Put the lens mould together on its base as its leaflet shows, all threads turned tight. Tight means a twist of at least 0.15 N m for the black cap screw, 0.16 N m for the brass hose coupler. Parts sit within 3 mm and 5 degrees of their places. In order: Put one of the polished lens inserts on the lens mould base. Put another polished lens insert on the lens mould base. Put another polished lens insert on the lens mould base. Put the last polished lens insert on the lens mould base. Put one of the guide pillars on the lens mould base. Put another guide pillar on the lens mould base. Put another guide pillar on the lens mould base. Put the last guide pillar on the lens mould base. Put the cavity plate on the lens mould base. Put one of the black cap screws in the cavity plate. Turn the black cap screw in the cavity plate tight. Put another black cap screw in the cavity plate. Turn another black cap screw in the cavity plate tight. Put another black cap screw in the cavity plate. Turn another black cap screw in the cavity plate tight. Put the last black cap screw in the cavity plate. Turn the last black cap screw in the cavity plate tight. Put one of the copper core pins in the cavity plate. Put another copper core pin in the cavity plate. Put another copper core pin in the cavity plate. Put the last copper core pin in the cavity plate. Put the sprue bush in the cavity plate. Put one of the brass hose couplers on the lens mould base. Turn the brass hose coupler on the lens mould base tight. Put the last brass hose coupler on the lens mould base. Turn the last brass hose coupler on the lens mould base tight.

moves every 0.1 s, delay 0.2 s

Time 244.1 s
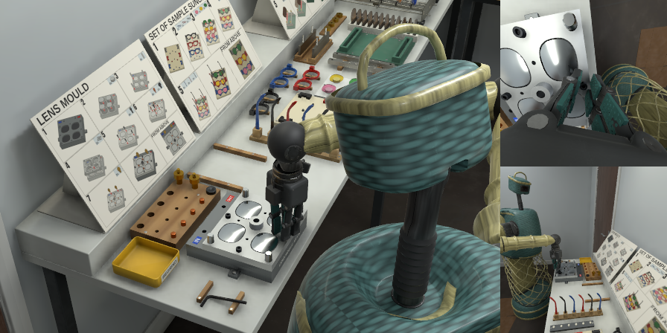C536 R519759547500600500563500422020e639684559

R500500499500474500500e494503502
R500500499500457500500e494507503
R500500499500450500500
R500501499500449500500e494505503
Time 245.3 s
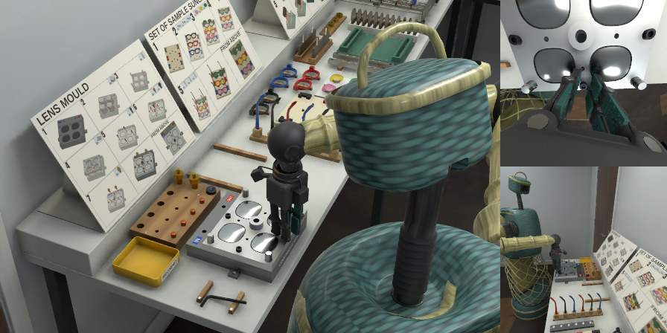C536 R519759548500600500562500578020e639686559

R500499499500449500500
R500500499500448500500e494503502
R500501498500448500500e495506502
R500500499500449500500e495508503
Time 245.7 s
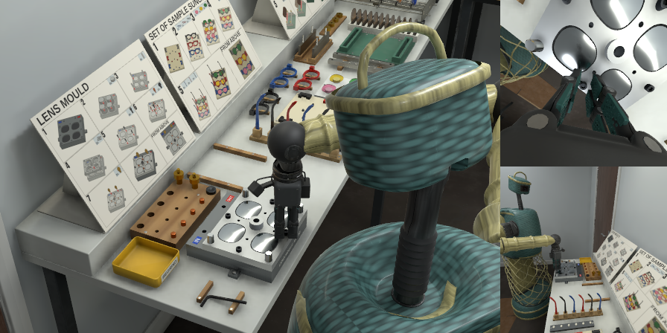C536 R519759548500600500491500600020e639686559

R500500499500449500500
R500501499500449500500e494503502
R500501499500449500500e495507502
R500500499500449500500
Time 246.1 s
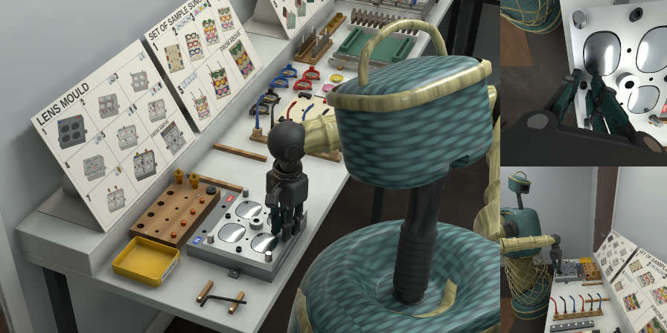C536 R519759548500600500424500565020e639687560

R500500499500449500500e495503502
R500500498500449500500e495506502
R500500498500449500500
R500500499500448500500e494505503
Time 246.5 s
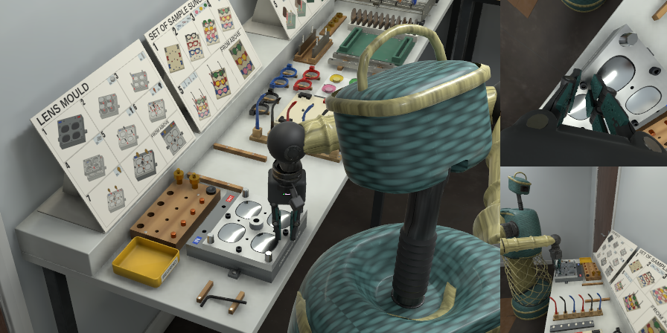C536 R519759547500600500400500494020e639688559

R500501499500448500500
R500501499500449500500e496505502
R501500499500451500500
R501500499500468500500e495506502
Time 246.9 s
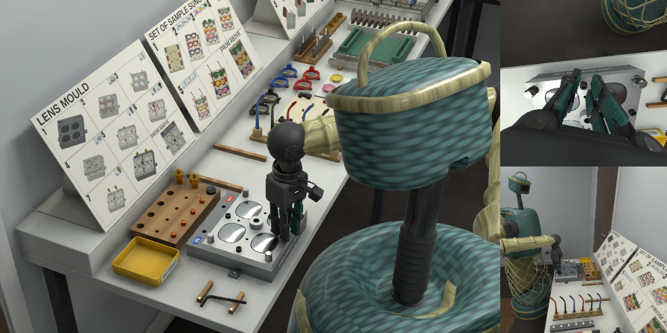C536 R519759548500600500433500426020e639688560

R500499499500488500500
hold
R500501499500500500480
hold
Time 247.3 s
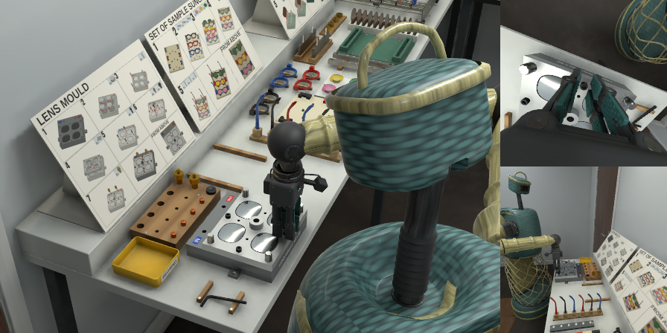C536 R519759548500600500465500406020e639689560

hold
hold
R500500499500503500500
R500500499500519500500
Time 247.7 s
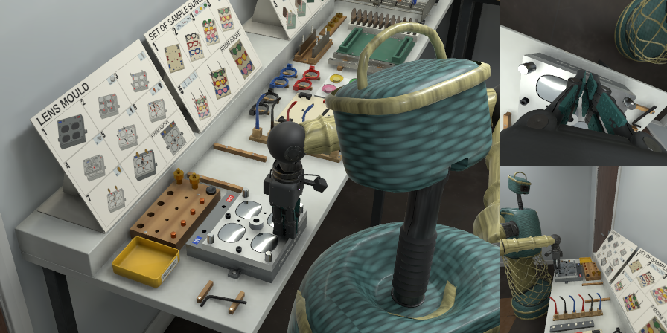C536 R519759547500600500465500406006e639689560

R500501499501538500500e494501502
R500501499501548500500e495503502
R500501499500550500500e495503502
R500501499500550500500e495502502
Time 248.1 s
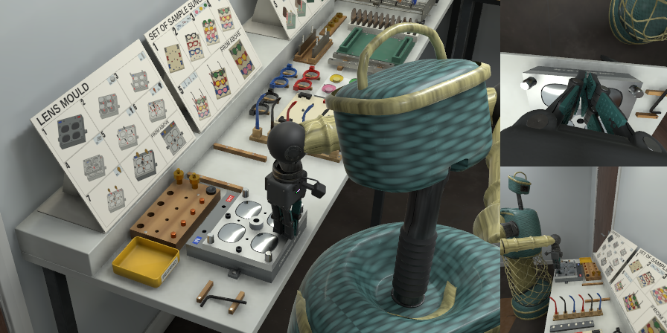C536 R519759547500600500433500426004e639688560

R500501499501550500500e494502502
R500501499501550500500e493502502
R500501499500550500500e494502502
R500501499500550500500e494502502
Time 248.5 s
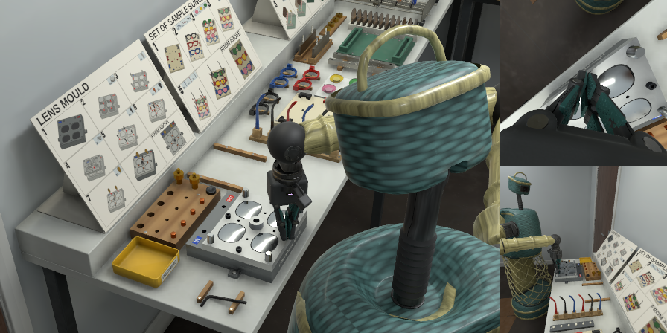C536 R519759547500600500400500491004e639688559

R500501499501551500500e494502502
R500501499501551500500e494504503
R500501499500550500500
R500501499500550500500e494500502
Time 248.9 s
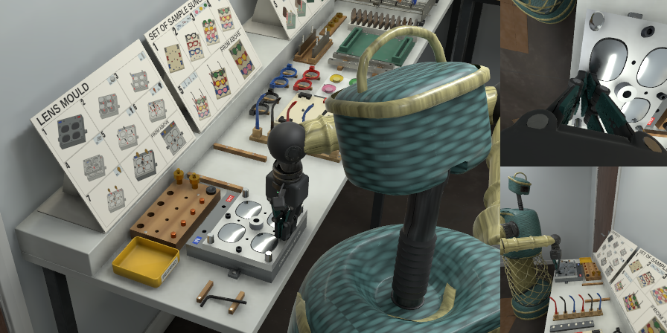C536 R519759547500600500422500562004e639688559

R500501499500550500500e494504502
R500501499500550500500
R500501499500550500500e494501502
R500501499500550500500
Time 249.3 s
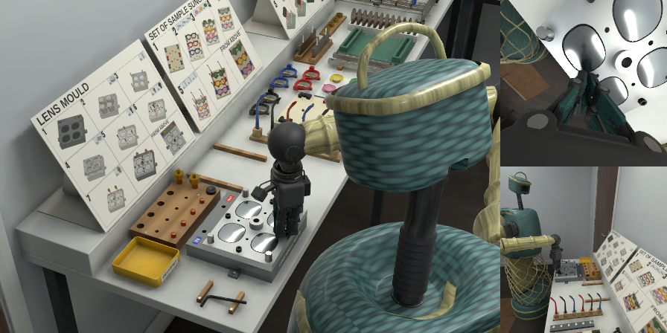C536 R519759547500600500485500599004e639687559

R500501499500550500500e494503502
R500501499500550500500
R500501499500550500500e493502502
R500501499500550500500e494503502
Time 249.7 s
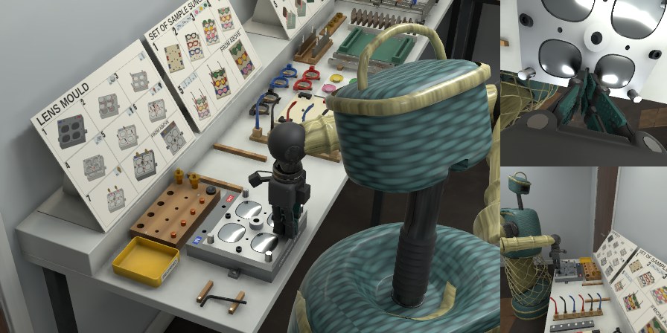C536 R519759547500600500556500583004e639686559

R500501499500551500500e494503502
R500501499500551500500e494504503
R500501499500550500500
R500501499500550500500e494500502
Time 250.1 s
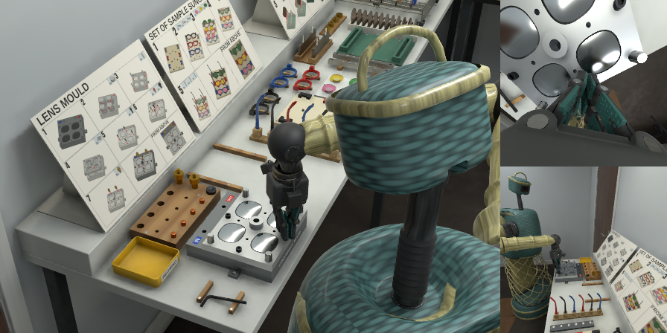C536 R519759547500600500598500522004e639686559

R500501499500550500500e494504502
R500501499500550500500
R500501499500537500500e494501502
R500501499500517500500
